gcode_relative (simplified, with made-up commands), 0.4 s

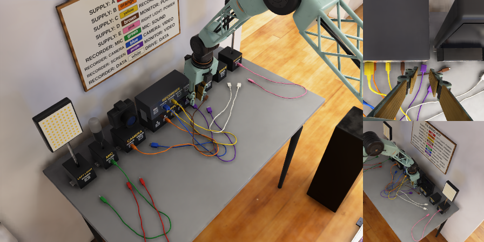R 992 -112 71, 17 -2 -98, -15 -99 0, 36. Base. Camera 211 726 1168, 49 -46 -74, -72 -69 -4

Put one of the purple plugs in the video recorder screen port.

G91 G1 X5.8 Y-0.1 Z-34.3 A0.2 B0.1 C-0.6 S36.0
